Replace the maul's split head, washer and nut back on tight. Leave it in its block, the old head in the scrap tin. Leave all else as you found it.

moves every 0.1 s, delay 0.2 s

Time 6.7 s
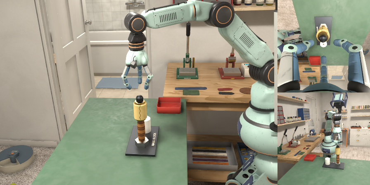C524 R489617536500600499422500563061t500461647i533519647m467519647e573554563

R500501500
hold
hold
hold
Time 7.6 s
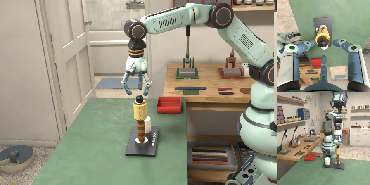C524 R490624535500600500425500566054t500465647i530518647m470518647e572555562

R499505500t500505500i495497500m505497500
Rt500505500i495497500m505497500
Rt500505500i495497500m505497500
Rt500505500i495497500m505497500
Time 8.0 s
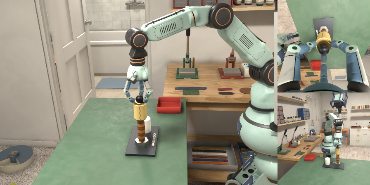C524 R490631534500600500425500566042t500471647i525515647m475515647e572555561

Rt500505500i495497500m505497500
Rt500505500i495497500m505497500
Rt500505500i495497500m501500500
Rt500505500i499499499m500500499
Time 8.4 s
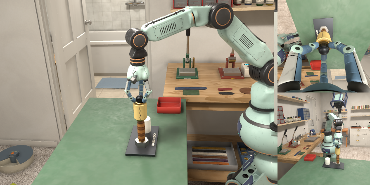C524 R490631534500600500425500566030t500477647i520511647m480512647e572555561

Rt500509496i487493493m514492493
Rt500516491i478487486m525486485
R500500500500499500500t500517490i475485484m527485484
R500499500500496500500i476486485
R500499500500492500500m525486485
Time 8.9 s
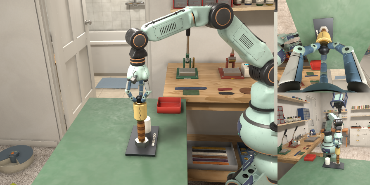C524 R490631534500600500425500566024t500481646i517510646m481510647e572555561

R500499500500489500500
R500499500500487500500i477487486
R500499500500485500500
R500499500500484500500
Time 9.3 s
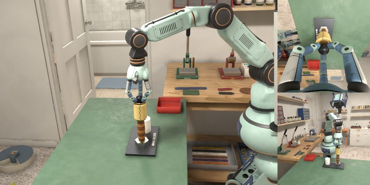C524 R490631534500600500418500557023t500481646i517509646m482510646e572555561

R501499500500480500500
R501499500500474500500
R500499500500464499500
R500499500500455499500
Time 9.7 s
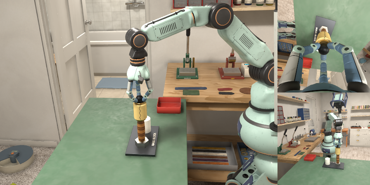C524 R490631534500600500406500535023t500481646i517509646m482510646e572555561

R500499500500449499500t500518491i475487485m527487484
R500499500500448500500t500521489i472486482m530485481
R500499500500448500500t500523487i469484479m532484478
R500499500500448499500t500524486i468483477m533483477
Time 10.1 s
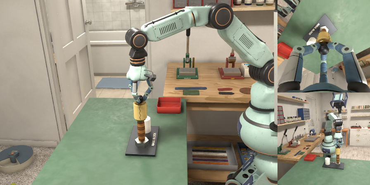C524 R490631534500600500404500473023t500481646i517509646m482510646e572555561

R500499500500448499500
R500499500500449500500
R500499500500448500500
R501499500500449499500
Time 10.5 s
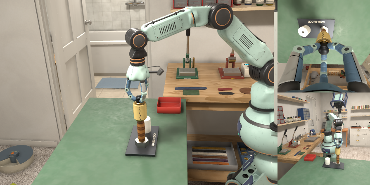C524 R490631534500600500450500414023t500481646i516510646m482510646e572555561

R500499500500449499500
R500499500500449500500
R500499500500447500500
R501499499500448500500
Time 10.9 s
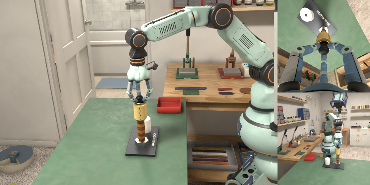C524 R490631534500600500523500403023t500481646i517510646m483510646e572555561

R500499499500448500500
R500499500500448500500
R500499500500449500500
R500499500500452500500
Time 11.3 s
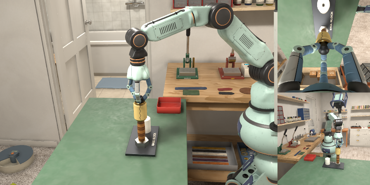C524 R490631534500600500585500447023t500481646i517510646m483510646e572555561

R501499500500470500500
R501499500500488500500
Rt500518490i474487483m527486483
Rt500516492i476488486m524487486
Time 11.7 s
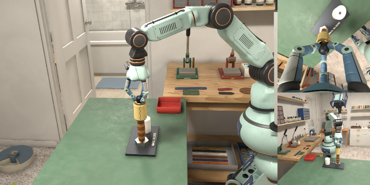C524 R490631534500600500600500508023t500481646i517510646m483510646e572555561

R500499500
hold
R500499500
R500498500
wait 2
R500498500500502500500t500509496i487494494m513493494
R500498500500504500500t500500499i499500500m501500500
R500499500500507500500t500498500i502501500m498501500
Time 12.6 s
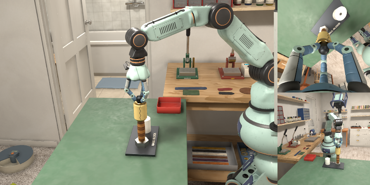C524 R490631534500600500600500510023t500481646i517510646m482510646e572555562

R501499500500513500500t500496500i503502500m496502500
R501499500500530500500t500491500i508505499m492504499
R500500500500546500500t500491500i508506499
R500500500500553501500t500494501i506504500m495502500
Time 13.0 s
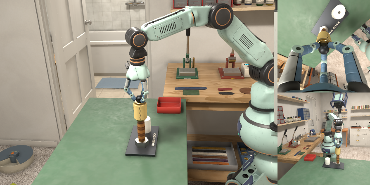C524 R490630534500600500600500498029t500478646i520511647m481512647e572555561

R500500500501554501500i502501500
R500500500500554500500
R500501500500555500500
R500500500500555500500
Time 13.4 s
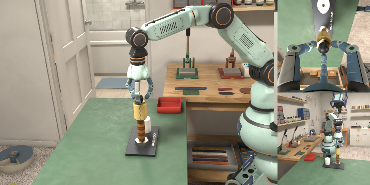C524 R490630534499600500572500431045t500470647i527515646m474515646e572555561

R500500500500555500500
R500500500500555500500
R500500500500555500500
R500500500500555501500
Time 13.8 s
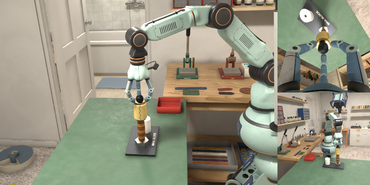C524 R490630534500600500499500400044t500470647i526515646m474515647e572555561

R500500500500554501500
R500499500500554500500
R500500500500555500500
R500500500500555500500
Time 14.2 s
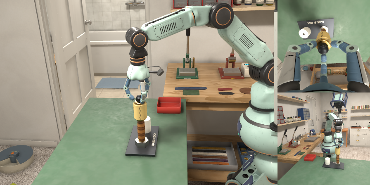C524 R490630534500600500426500432044t500470647i526515646m474515647e572555562

R500500500500554500500
R500500500500554501500
R500500500500555501500
R500500500500555500500
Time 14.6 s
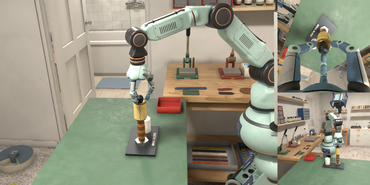C524 R490630534500600500400500507044t500470647i526515646m474515647e572555561

R500500500500555500500
R500500500500555500500
R500499500500555501500
R500500500501555501500
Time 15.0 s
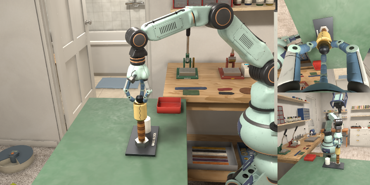C524 R490630534500600500437500577044t500470647i526515646m474515647e572555561

R500500500500556500500
R500500500500555500500
R500500500500556501500
R500500500500555501500
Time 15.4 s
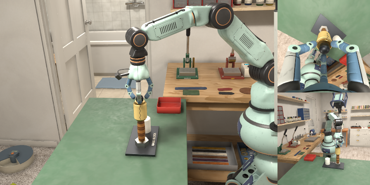C524 R490630534500600500513500599044t500470647i526515646m474515647e572555561

R500500500500551500500
R500500500500532500500
hold
R500500500500502500500
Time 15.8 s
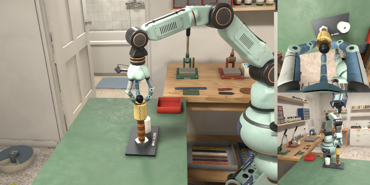C524 R490630534500600500581500559044t500470647i526515646m474515647e572555562

R500500500
hold
Rt500506500i496498500m504498500
hold
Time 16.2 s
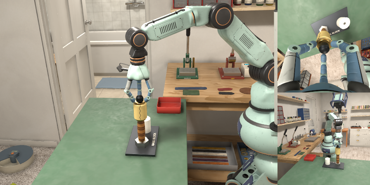C524 R490630534500600500586500550044t500470647i526515646m474515647e572555562

Rt500506500i496498500m505498500
Rt500506500i496498500m505498500
Rt500506500i496498500m504497500
Rt500506500i496498500m504497500
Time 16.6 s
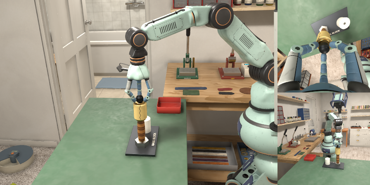C524 R490630534500600500586500550034t500476647i523513646m478513647e572555562

Rt500501500i496498500m504497500
Ri501500500m505497500
Rt500503498i499499499m502499499
Rt500509497i492496497m507497497
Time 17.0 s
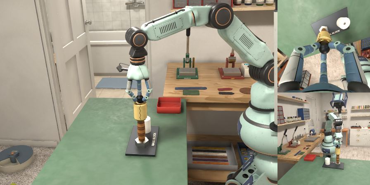C524 R490630534500600500586500551027t500480647i520512647m482510647e572555562

Rt500513495i487493494m511494494
hold
R500500500500496500500i488492494m511493494
R500500500500477500500t500510496
R500499500500456500500
R500499500500446500500
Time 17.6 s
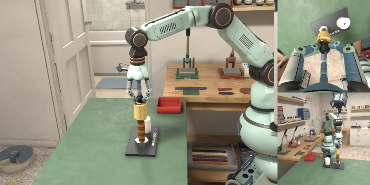C524 R490630534500600500585500552024t500482647i519512646m483510647e572555562

R500500500500443499500t500511495m512493494
R500500500500444499500t500512495i487490494m514493493
R500499500500444500500t500513494i485489492m515492492
R500499500500444500500t500514494m516491491
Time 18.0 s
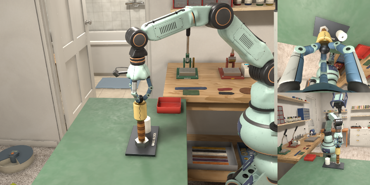C524 R490630534500600500529500596024t500482647i519512646m483510646e572555561

R500500500500444499500
R500500500500443499500
R500500500500444500500
R500500500500445500500
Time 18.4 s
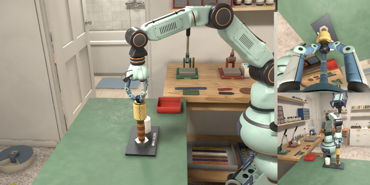C524 R490630534500600500448500585023t500482647i519512646m483510646e572555561

R500500500500444499500
R500500500500443499500
R500500500500444499500
R500500500500444499500
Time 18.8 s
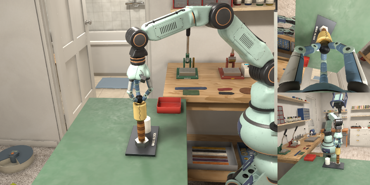C524 R490630534500600500402500519023t500482647i519512646m483510646e572555561

R500500499500444499500
R500500499499444500500
R500500499499444500500
R500500500500444500500
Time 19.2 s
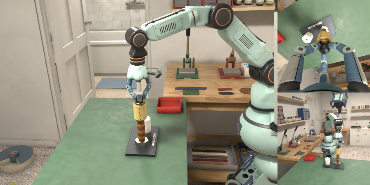C524 R490630534500600500420501440023t500482647i519511646m483510646e572555561

R500500500501443499500
R500500500500444499500
R500500499500443500500
R500500500500443500500
